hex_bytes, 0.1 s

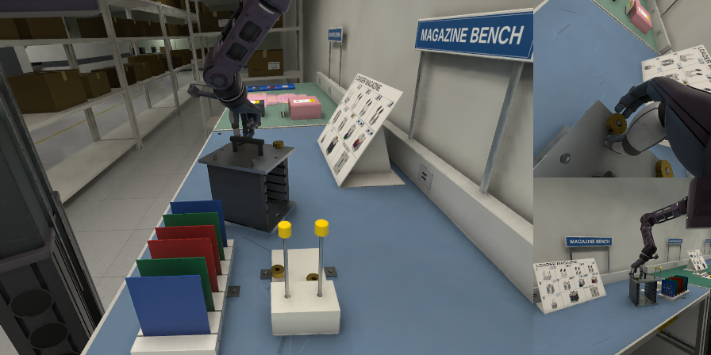R -72 235 739, 0 100 -1, 38 1 93, 32, tips 12 17 104, 20 61 105, 5 62 105, -8 34 55, -18 32 50. Base. Camera 415, -2 43 90, 100 6 0

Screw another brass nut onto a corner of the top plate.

80A8057FF80E7FE556992800800800800800800800800800800800800800800800800800800
